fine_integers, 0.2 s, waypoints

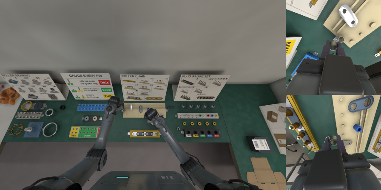R 330 -55 90, 0 0 -100, 100 0 0, 24. L 434 209 62, 1 0 -100, -86 -50 -1, 24. Base. Head 0 69. Camera 216 0 950, 36 0 -93, 0 -100 0
32973,-5548,8963,22160,22222,50,2395,43385,20900,6200,-27214,15610,-62,2391,0,0,0,3,11984

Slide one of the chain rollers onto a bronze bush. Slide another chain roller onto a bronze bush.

28777,-4549,9663,22174,22236,5,1708,37992,17401,7400,-27241,15641,-5,1694,-6,21,-1,6,11984
